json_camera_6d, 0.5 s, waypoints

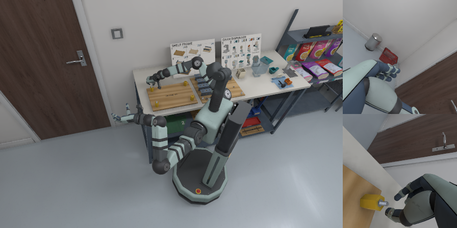R -166 -246 1710, 3 28 96, -98 -16 8, 9, tips 13 24 104, 13 55 105, 5 36 62, -8 34 55. L -290 -23 1172, -56 -63 55, 79 -61 11, 81, tips 13 10 103, 18 -89 104, 3 -89 105, -11 -90 102. Base. Camera 2081, 4 -64 -77
{"right": {"position": [-0.166, -0.246, 1.710], "rotation": [-0.179, 0.946, -0.269, -0.983, -0.162, 0.083], "gripper": 0.009, "thumb": [0.013, 0.024, 0.104], "index": [0.013, 0.055, 0.105], "middle": [0.005, 0.036, 0.062], "ring": [-0.008, 0.034, 0.055]}, "left": {"position": [-0.290, -0.023, 1.172], "rotation": [-0.266, -0.489, -0.831, 0.786, -0.608, 0.107], "gripper": 0.081, "thumb": [0.013, 0.010, 0.103], "index": [0.018, -0.089, 0.104], "middle": [0.003, -0.089, 0.105], "ring": [-0.011, -0.090, 0.102]}, "base": [0.000, 0.000, 0.000]}

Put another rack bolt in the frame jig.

{"right": {"position": [-0.016, -0.306, 1.744], "rotation": [-0.537, 0.751, -0.384, -0.841, -0.437, 0.319], "gripper": 0.009, "thumb": [0.013, 0.024, 0.104], "index": [0.013, 0.055, 0.105], "middle": [0.005, 0.036, 0.062], "ring": [-0.008, 0.034, 0.056]}, "left": {"position": [-0.289, -0.023, 1.171], "rotation": [-0.265, -0.490, -0.831, 0.787, -0.608, 0.107], "gripper": 0.081, "thumb": [0.013, 0.010, 0.103], "index": [0.018, -0.089, 0.104], "middle": [0.003, -0.089, 0.105], "ring": [-0.011, -0.090, 0.102]}, "base": [0.000, 0.000, 0.000]}
